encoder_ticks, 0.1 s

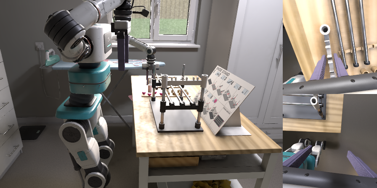R joints 140 70 -96 129 131 -110 66, 260 -279 365, 0 0 -100, 0 -100 0, 128. L joints 87 81 -107 106 84 -71 117, 378 436 44, -1 0 -100, 100 0 -1, 29. Torso joints 390. Base. Camera 358 -1094 553, -3 93 -36, 100 4 2
3642,2844,960,3515,3538,795,2796,128,3038,2967,826,3256,3001,1241,3374,29,390,0,0,2048

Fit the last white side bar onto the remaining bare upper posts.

3642,2844,960,3515,3538,795,2796,128,3022,2962,821,3250,2992,1265,3376,29,390,0,0,2048
